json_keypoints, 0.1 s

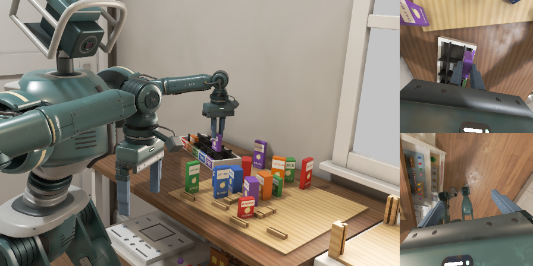R 364 -202 243, 0 0 -100, 0 -100 0, 110. L 219 621 134, 1 0 -100, -66 -75 0, 18. Base. Camera 798 -958 647, -36 88 -29, 92 39 4
{"right": {"points": [363.8, -202.2, 363.4, 363.9, -137.1, 243.5, 363.8, -267.1, 243.4]}, "left": {"points": [218.0, 621.2, 254.1, 206.4, 606.4, 134.0, 231.9, 635.0, 134.2]}, "base": [0.0, 0.0, 0.000]}

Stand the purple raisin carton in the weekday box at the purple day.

{"right": {"points": [364.3, -202.0, 363.3, 364.3, -137.0, 243.3, 364.3, -267.0, 243.3]}, "left": {"points": [213.2, 622.2, 248.1, 201.9, 608.1, 128.1, 226.1, 635.4, 128.1]}, "base": [-0.1, 0.1, 0.000]}
